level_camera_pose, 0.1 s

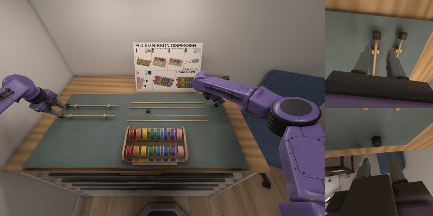R 323 519 531, 68 71 18, -26 0 97, 42. L -522 506 433, 1 97 25, 9 -25 96, 37. Base. Camera 593, 0 75 66, 100 0 0
R581630383568571518474500597042 L370626358501597525509475596037 B500500500

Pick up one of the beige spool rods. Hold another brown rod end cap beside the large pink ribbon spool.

L361629357500597526501474597037
